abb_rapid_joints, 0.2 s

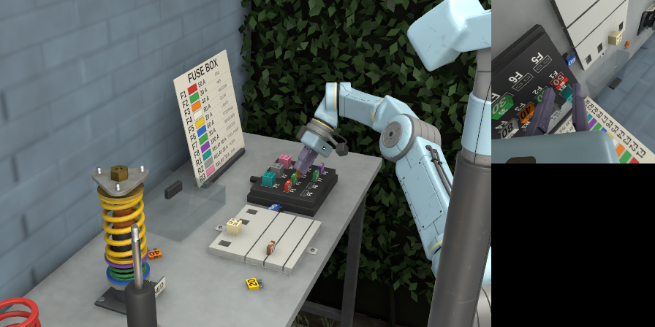R joints 21 65 30 40 -27 111 -67, 722 -33 113, -13 60 -79, -40 69 60, 29. Torso joints 394. Base. Camera -517 670 819, 82 -37 -44, -41 -91 1
MoveAbsJ [21.1,65.1,30.3,39.6,-26.8,110.6,-67.2], vmax, fine, tool0;
g_MoveTo 28.7;
Set_torso [394.4];
Set_base [0.0,0.0,0.0];

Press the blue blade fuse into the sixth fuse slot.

MoveAbsJ [16.8,65.3,29.1,36.3,-37.4,116.8,-84.7], vmax, fine, tool0;
Set_base [-0.1,0.1,0.0];
